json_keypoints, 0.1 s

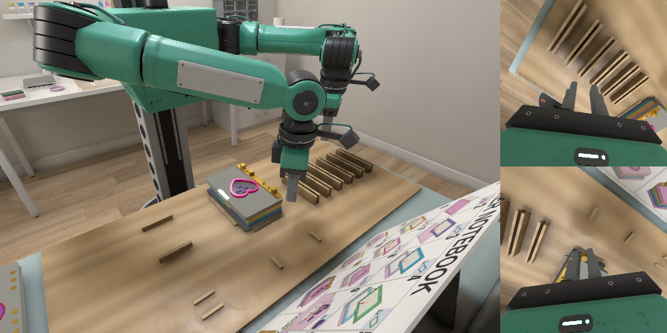R 701 -15 97, 1 0 -100, 64 -76 1, 13. L 592 221 121, 1 0 -100, 51 -86 1, 24. Base. Camera 996 -348 449, -67 50 -55, 60 80 0
{"right": {"points": [699.6, -14.8, 216.9, 689.9, -1.9, 96.9, 711.5, -27.5, 97.0]}, "left": {"points": [591.1, 221.3, 240.8, 603.4, 201.8, 120.9, 580.7, 240.0, 120.6]}, "base": [0.0, 0.0, 0.000]}

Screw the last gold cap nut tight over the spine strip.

{"right": {"points": [687.7, -14.7, 218.7, 679.5, -9.9, 98.7, 697.7, -19.0, 98.8]}, "left": {"points": [591.1, 220.9, 240.8, 603.4, 201.5, 121.0, 580.7, 239.7, 120.7]}, "base": [-0.1, -0.1, 0.000]}
